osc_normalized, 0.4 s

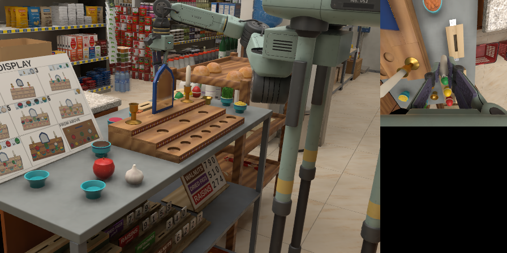R 715 -141 161, 0 -1 -100, 98 -18 0, 16. Base. Camera -164 1206 475, 45 -83 -31, -87 -49 5

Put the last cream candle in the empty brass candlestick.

[-0.197, 0.540, 0.131, 0.000, -0.001, -0.137, 0.83, 0.000, 0.000, 0.000]
